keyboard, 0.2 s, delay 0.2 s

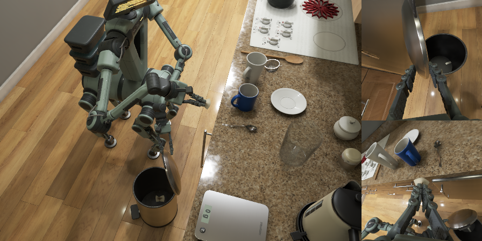R 78 898 772, 72 66 22, -31 59 -75, 2. L -79 1371 826, 15 75 -65, -99 11 -10, 34. Camera 1881, 0 80 60, 100 0 0

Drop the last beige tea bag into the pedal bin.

R> a27 f38 s10 k2 e2 j4 z3 L> x14
